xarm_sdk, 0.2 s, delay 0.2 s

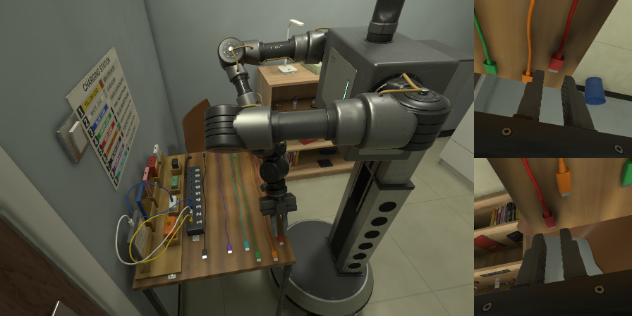R 382 -255 41, 8 -50 -86, 99 16 0, 18. L 299 236 41, -9 50 -86, -99 -17 0, 22. Base. Camera 405 686 728, 4 -77 -63, -100 -2 -4
right.set_servo_cartesian([382.0, -255.3, 41.4, 179.9, 30.1, 99.0])
right.set_gripper_position(137)
left.set_servo_cartesian([299.4, 235.7, 41.1, 179.8, 30.2, -80.3])
left.set_gripper_position(168)
base.move(0.0, 0.0, 0.0)

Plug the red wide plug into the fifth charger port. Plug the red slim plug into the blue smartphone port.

right.set_servo_cartesian([381.3, -255.3, 37.0, 179.8, 30.0, 99.3])
left.set_servo_cartesian([299.6, 235.5, 36.7, 180.0, 30.0, -80.3])
